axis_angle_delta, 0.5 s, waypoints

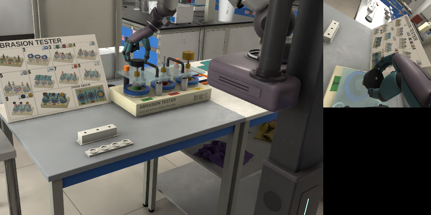R 591 116 199, 0 0 -100, 35 94 0, 45, tips 15 16 124, 23 75 125, 6 75 126, -10 43 56, -22 42 51. Base. Camera -577 876 584, 73 -56 -39, -59 -81 6

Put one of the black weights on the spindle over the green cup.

position: -0.1 0.0 -0.5; gripper: 3.0; thumb: 0.1 1.6 -0.2; index: 0.0 -0.8 -0.1; middle: 0.0 -0.9 -0.2; ring: 0.0 -0.1 0.0; little: 0.0 0.0 0.0
base: 0.0 0.0 0.0
